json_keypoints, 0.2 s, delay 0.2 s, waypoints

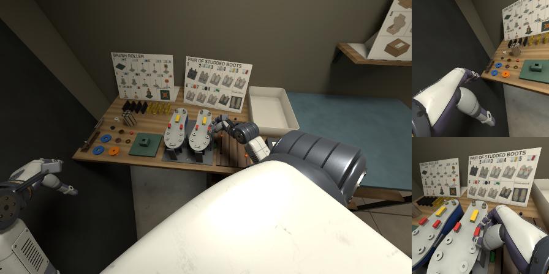R 432 -345 133, 52 46 -72, 67 -74 2, 11, tips 15 28 124, 15 63 126, 6 45 62, -10 43 56, -22 41 51. L 497 197 253, 18 -9 -98, -98 -8 -18, 96, tips 15 12 123, 21 -106 124, 4 -106 125, -13 -107 122, -28 -104 102. Base. Head -40 54. Camera 107 -46 671, 45 -37 -81, -64 -77 0
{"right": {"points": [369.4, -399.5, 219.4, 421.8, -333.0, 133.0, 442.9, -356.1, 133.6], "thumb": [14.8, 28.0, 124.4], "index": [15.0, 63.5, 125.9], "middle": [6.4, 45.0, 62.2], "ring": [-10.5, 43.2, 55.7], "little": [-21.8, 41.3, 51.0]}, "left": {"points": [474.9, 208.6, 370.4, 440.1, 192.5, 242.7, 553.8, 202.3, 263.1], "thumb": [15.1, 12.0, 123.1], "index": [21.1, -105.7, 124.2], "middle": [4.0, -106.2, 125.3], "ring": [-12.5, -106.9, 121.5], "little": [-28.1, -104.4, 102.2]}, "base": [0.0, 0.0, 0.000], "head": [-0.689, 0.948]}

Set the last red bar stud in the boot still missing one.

{"right": {"points": [364.0, -405.2, 212.2, 425.6, -338.2, 133.3, 438.9, -353.1, 133.7], "thumb": [16.1, 43.4, 120.4], "index": [17.4, 48.2, 121.3], "middle": [6.4, 44.5, 62.5], "ring": [-10.2, 42.7, 55.9], "little": [-21.0, 40.3, 51.9]}, "left": {"points": [475.8, 208.5, 370.6, 439.7, 192.7, 243.3, 553.7, 202.3, 262.6]}, "head": [-0.677, 0.948]}
